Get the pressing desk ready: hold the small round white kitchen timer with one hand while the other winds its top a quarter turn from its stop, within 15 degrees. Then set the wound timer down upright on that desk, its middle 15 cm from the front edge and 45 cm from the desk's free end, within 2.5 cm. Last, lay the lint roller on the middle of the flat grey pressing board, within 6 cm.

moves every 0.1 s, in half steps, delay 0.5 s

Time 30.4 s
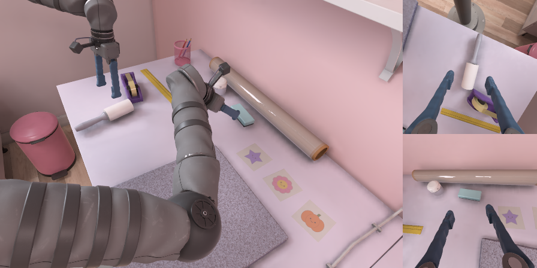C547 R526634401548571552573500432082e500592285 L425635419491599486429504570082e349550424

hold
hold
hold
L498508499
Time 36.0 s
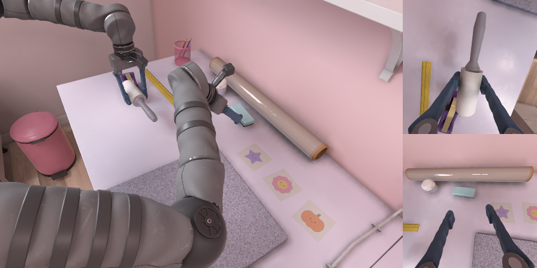C547 R527632396547574548572500430082e501590282 L448642418508599489421500438046e360564419

L532510502500454500500
L532510502500452500500
L532510499501452498500
L533508500501454498500
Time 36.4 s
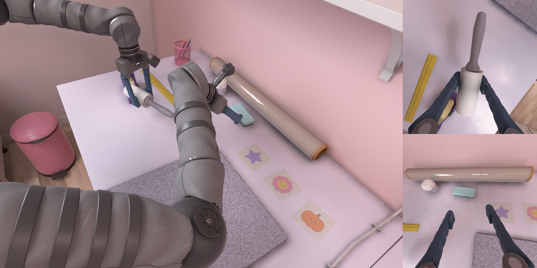C547 R527632396547574548572500430082e501590282 L454643418511599492442500419046e364566416

L533510500501454498500
L531514500500454500500
L529518499500454500500
L525524502500454500500
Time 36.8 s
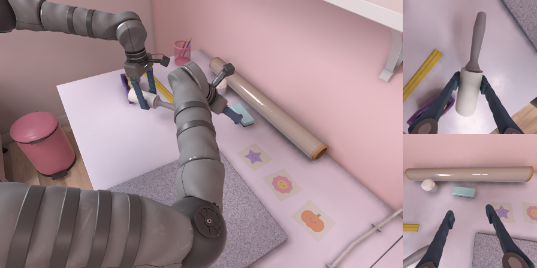C547 R527632396547574548572500430082e501590282 L460645418513599495468500405046e369569413

L521530501501456498500
L516536501503458499500
L510540499501462498500
L507542500500468500500
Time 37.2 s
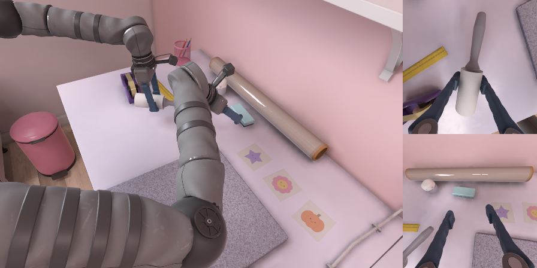C547 R527632396547574548572500430082e501590282 L465647418514599499496500400046e374571409

L503540502500472500500
L500534500500478500500
L500528500503482499500
L499520502501488498500
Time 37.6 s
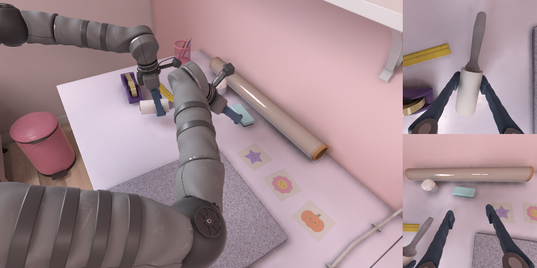C547 R527632396547574548572500430082e501590282 L469653418513599503523500403046e378574404

L500514500500492500500
hold
hold
hold
